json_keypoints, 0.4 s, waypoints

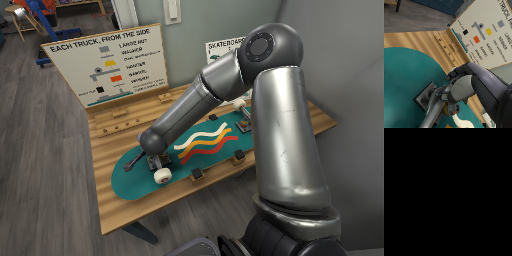R 463 -24 109, 0 0 -100, 99 14 0, 20, tips 12 16 104, 13 61 106, 5 37 63, -9 34 55. Base. Head -25 52. Camera 117 -33 636, 56 -26 -79, -42 -91 0
{"arm": {"points": [463.4, -24.5, 228.9, 443.2, -26.9, 109.0, 482.9, -21.3, 108.9], "thumb": [12.4, 16.0, 104.3], "index": [12.8, 60.7, 105.5], "middle": [5.0, 36.7, 62.6], "ring": [-8.6, 33.7, 55.3]}, "base": [0.0, 0.0, 0.000], "head": [-0.435, 0.906]}

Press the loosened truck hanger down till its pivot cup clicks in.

{"arm": {"points": [462.8, -24.5, 212.9, 444.4, -26.8, 92.9, 480.4, -21.8, 92.8], "thumb": [12.0, 20.0, 104.0], "index": [13.3, 61.1, 105.6], "middle": [5.0, 36.3, 62.2], "ring": [-8.2, 33.7, 54.8]}, "base": [0.0, -0.1, 0.000]}
